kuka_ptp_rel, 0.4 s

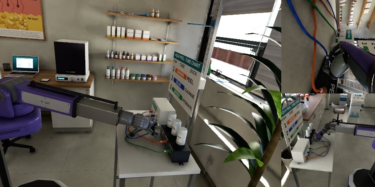R joints 38 83 197 53 -60 -135, 748 -369 914, 62 -31 -72, 45 89 0, 0, tips 19 36 104, 19 59 104, 7 32 70, -8 29 63, -17 31 56. Torso joints 648. Base. Camera 172 -1052 1523, 50 79 -37, 86 -50 9

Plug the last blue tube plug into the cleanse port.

PTP_REL {A1 -0.46, A2 0.10, A3 6.1, A4 -0.21, A5 1.21, A6 0.45}
GRIP(0.6)
